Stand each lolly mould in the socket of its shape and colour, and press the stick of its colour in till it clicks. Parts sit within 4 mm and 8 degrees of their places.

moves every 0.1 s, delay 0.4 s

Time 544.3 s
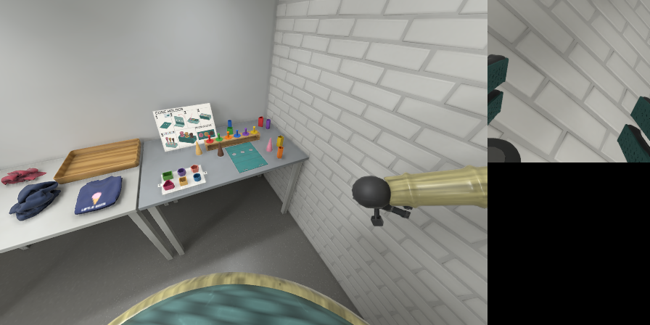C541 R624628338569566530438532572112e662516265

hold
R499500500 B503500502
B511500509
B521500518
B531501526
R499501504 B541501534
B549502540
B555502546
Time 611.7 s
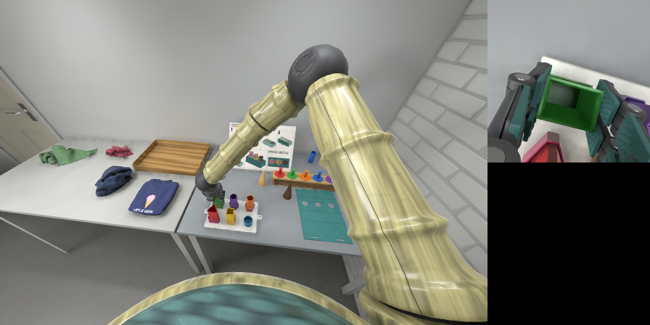C541 R465673378504593536599501488046e536525345

R500498500
R500489500
R501478501
R507465503e517476490
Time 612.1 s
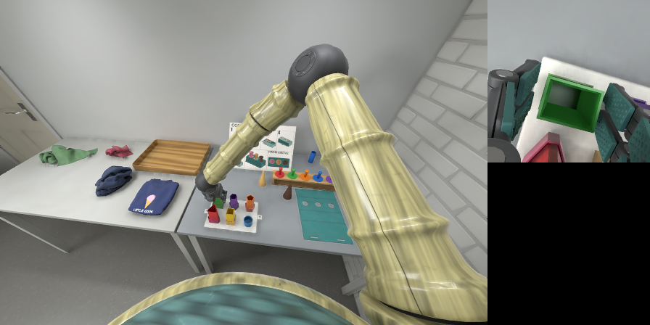C541 R465673378503593537599502488065e537525345

R513457505e526472488
R524458511499501500500e533472487
R533465517e538477488
R541475520500501500500e542485491
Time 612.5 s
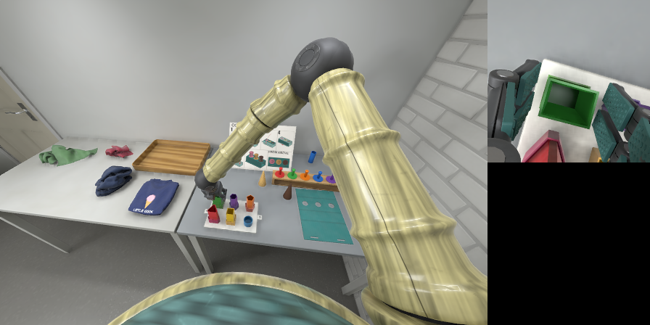C541 R465669378503593537599502488065e538522343

R546485522e542491493
R548493524500502500500e539497495
R548498524e537501497
R549502524500501499500e536503497
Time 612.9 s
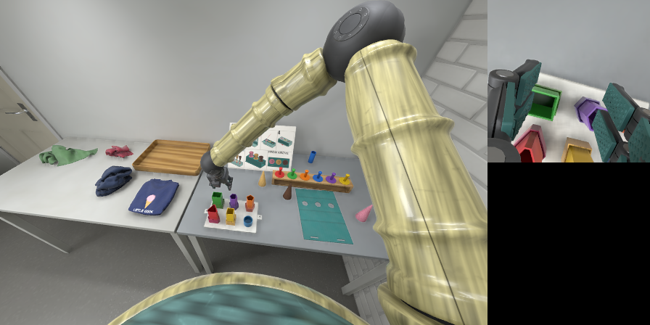C541 R475651383503593537599502487065e552510338

R549503524500501499500e535505497
R550503523500502499500e535506496
R549502523e534506495
R548502524500502500500e533507495
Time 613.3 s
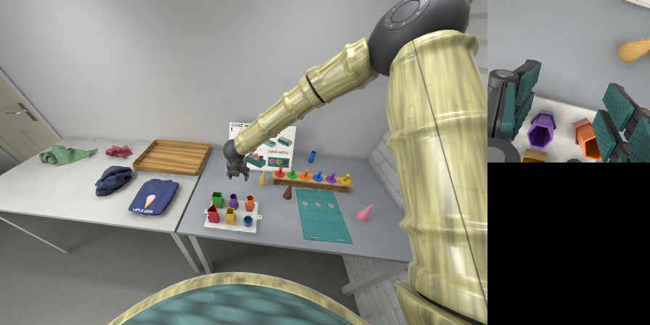C541 R492647391504593537599502485065e569508336

R549503525e532508495
R548504524500501499500e530510495
R549504524500502499500e529511495
R548503524e528512495
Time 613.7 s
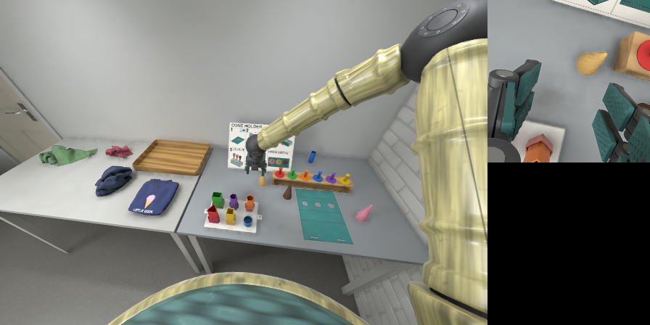C541 R516649403505593536599501483065e585511334

R548503525e527513495
R548505525500502499500e526515496
R547505525
R547505526
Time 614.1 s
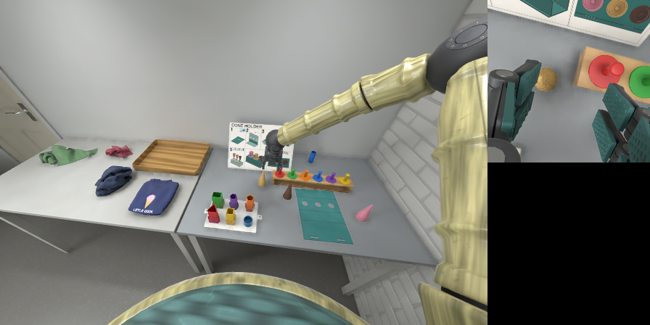C541 R538650414506593535598501481065e599515332

R547505527501501500500e522519497
R547506527500502500500e522522498
R547507527e519523499
R546508527501501499500e516523500
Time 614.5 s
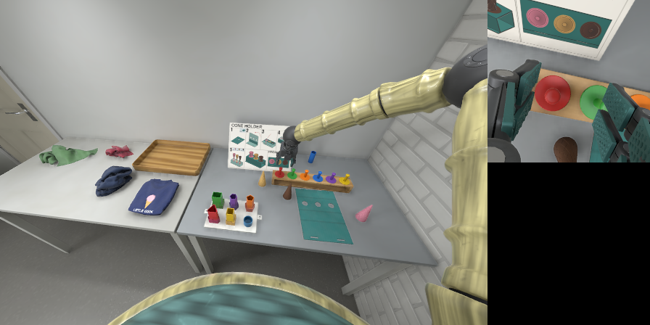C541 R559653425507593535598500479065e610522330

R545508528501502499500e514525502
R545507528
R544509529
R542510528501501500500
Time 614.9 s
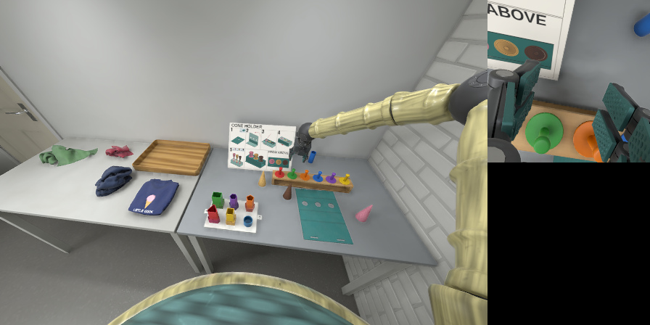C541 R577655435507594534597501477065e620531330

R538509526e505528505
R530507521e503525505
R519504515e500517505
R508501507e500508503
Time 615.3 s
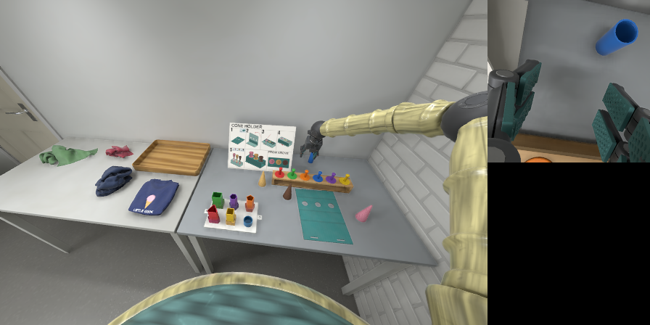C541 R600659449509594534597500476065e625543331

R501500502
hold
hold
R502506507
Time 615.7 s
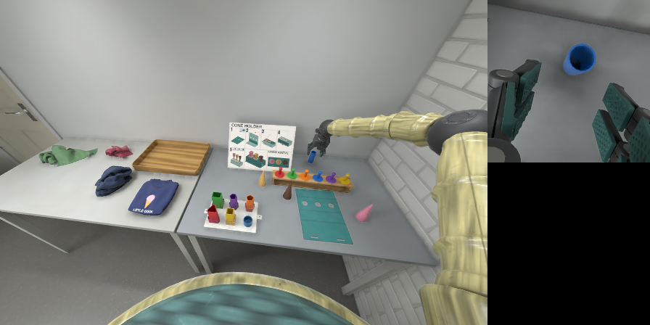C541 R613663458508594534597501475065e626553333

R505515515
R506524520
R506528522
R505524516
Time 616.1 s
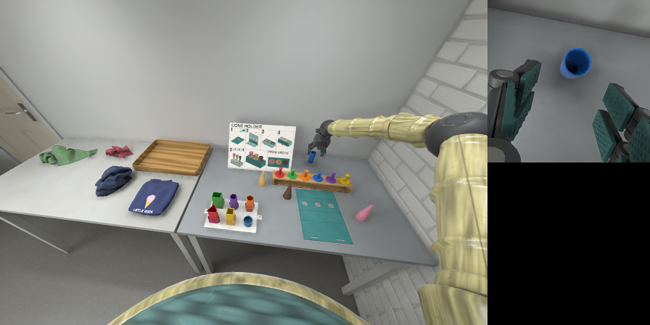C541 R614663459509593535597500475065e627554333

R502517509
R500507503
R499502500
hold
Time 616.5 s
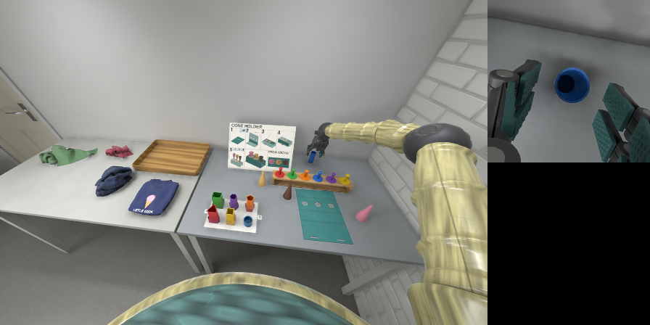C541 R617672467508594534597500475065e621566339

R500499500500500500464
hold
hold
hold
